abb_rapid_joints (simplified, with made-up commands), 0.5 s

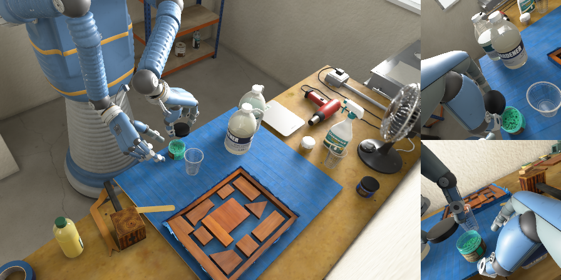R joints 119 -11 7 119 4 66 62, 718 -82 56, 51 63 -59, 80 -59 7, 56, tips 27 19 198, 26 131 200, 11 70 119, -18 65 106. L joints 104 -11 62 50 98 107 -37, 749 4 153, 1 0 -100, -1 -100 0, 42, tips 25 -29 198, 26 -122 200, 11 -72 101, -18 -69 90. Torso joints 330. Camera 1426 -611 1090, -43 52 -74, 68 72 11
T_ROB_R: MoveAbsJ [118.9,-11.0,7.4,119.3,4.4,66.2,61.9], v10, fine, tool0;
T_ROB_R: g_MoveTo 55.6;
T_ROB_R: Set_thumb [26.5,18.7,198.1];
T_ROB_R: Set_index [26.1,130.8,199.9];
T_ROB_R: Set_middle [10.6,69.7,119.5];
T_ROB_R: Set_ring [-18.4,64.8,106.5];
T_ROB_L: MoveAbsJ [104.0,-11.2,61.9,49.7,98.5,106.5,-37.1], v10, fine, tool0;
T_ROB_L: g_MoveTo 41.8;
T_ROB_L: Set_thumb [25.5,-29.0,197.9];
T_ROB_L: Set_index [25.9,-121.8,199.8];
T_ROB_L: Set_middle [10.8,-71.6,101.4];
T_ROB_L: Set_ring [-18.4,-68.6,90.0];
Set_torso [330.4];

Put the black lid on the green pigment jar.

T_ROB_R: MoveAbsJ [117.3,-10.3,10.4,115.5,6.7,64.2,57.9], v40, fine, tool0;
T_ROB_R: g_MoveTo 50.0;
T_ROB_R: Set_thumb [26.6,24.9,197.6];
T_ROB_R: Set_index [27.2,124.8,199.4];
T_ROB_R: Set_middle [10.6,70.2,117.8];
T_ROB_R: Set_ring [-18.4,64.8,105.5];
T_ROB_L: MoveAbsJ [104.0,-11.2,61.9,49.6,98.5,106.5,-37.1], v10, fine, tool0;
T_ROB_L: g_MoveTo 26.4;
T_ROB_L: Set_thumb [27.5,-52.0,193.9];
T_ROB_L: Set_index [28.6,-99.0,196.6];
T_ROB_L: Set_middle [10.8,-71.7,101.3];
T_ROB_L: Set_ring [-18.4,-68.6,89.9];
